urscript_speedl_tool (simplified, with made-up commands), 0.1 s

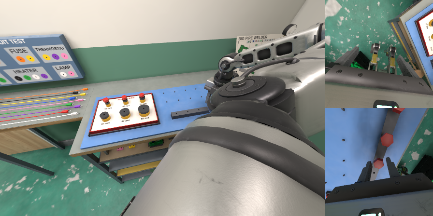R 254 382 405, 0 100 0, 67 0 -74, 41. L -338 158 2, 0 100 0, 60 0 80, 110. Base. Head -53 46. Camera 1215, 0 72 70, 100 0 0

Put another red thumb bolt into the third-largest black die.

right: speedl(in_tool([0.000, 0.000, 0.000, 0.00, 0.00, 0.00]), a=5)
right: rq_move(253)
left: speedl(in_tool([0.000, 0.000, 0.000, 0.00, 0.00, 0.00]), a=5)
left: rq_move(0)
set_base([0.000, 0.000, 0.00])
set_head([0.00, 0.00])
